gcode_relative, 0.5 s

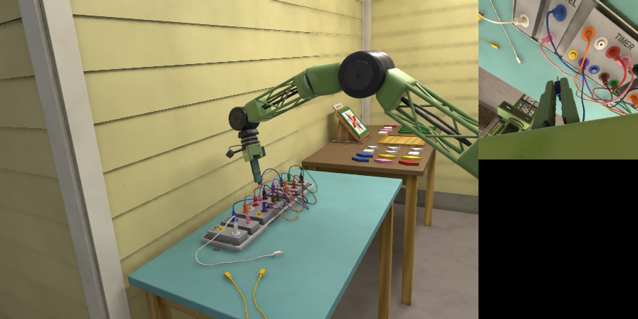R 984 -55 984, -28 17 -95, 67 -67 -32, 11. Base. Camera 357 969 1400, 55 -80 -26, -83 -55 -8

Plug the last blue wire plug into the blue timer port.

G91 G1 X25.3 Y-59.7 Z-44.0 A-26.1 B1.6 C-17.4 S0.0
